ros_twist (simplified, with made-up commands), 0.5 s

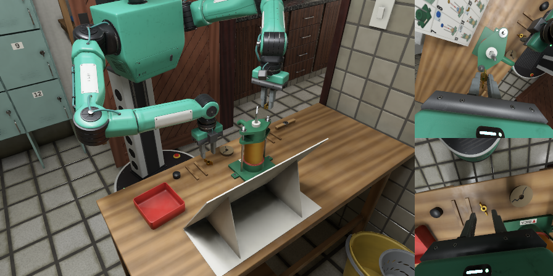R 531 -101 59, -1 1 -100, 21 98 1, 36. L 679 51 265, 1 -1 -100, -99 -12 -1, 17. Base. Camera 1154 -720 768, -57 57 -59, 72 69 -3

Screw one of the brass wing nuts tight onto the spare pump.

right_twist: {linear: {x: 0.000, y: 0.000, z: 0.000}, angular: {x: 0.00, y: 0.00, z: 0.00}}
right_gripper: {position: 0.036}
left_twist: {linear: {x: 0.010, y: 0.002, z: -0.021}, angular: {x: 0.00, y: 0.00, z: 0.00}}
left_gripper: {position: 0.009}
cmd_vel: {linear: {x: 0.000, y: 0.000}, angular: {z: 0.000}}
